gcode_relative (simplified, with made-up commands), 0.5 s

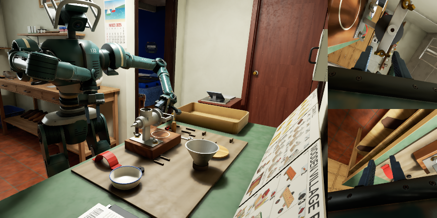R 259 -27 126, 34 -12 -93, 33 94 0, 33. L 391 236 150, 41 -91 -6, 22 4 97, 46. Base. Camera 1147 -465 450, -68 68 -27, 70 71 3

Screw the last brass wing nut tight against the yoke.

T2 G91 G1 X10.2 Y3.3 Z-1.0 A-2.2 B-0.7 C-9.4 S46.0
